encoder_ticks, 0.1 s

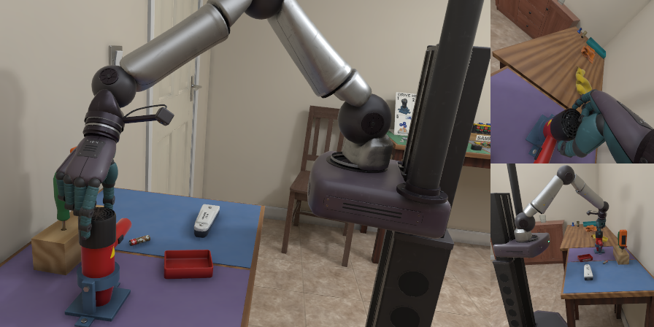R joints -19 47 22 81 26 43 -86, 472 397 167, 0 -1 -100, -19 98 -2, 47, tips 15 5 124, 15 89 125, 6 44 74, -10 40 66, -21 39 60. Torso joints 721. Base. Camera 96 907 463, 24 -93 -29, -96 -27 9
1835,2584,2302,2966,2339,2538,1070,47,15,5,124,15,89,125,6,44,74,-10,40,66,-21,39,60,721,0,0,2048

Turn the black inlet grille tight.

1819,2717,2357,2729,2197,2884,830,47,15,4,124,15,89,125,6,43,74,-10,40,66,-21,39,60,721,0,0,2048
